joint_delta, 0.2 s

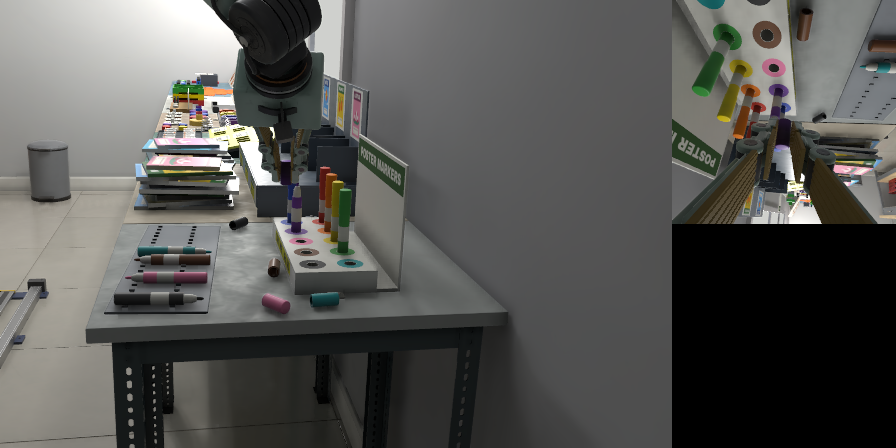R joints 30 67 61 44 76 50, 948 -269 166, 13 71 -69, -98 19 1, 18. Torso joints 194. Base. Camera 823 -1379 388, 18 94 -27, 98 -18 4

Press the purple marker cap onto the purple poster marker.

R478494503506484514482 B500500500
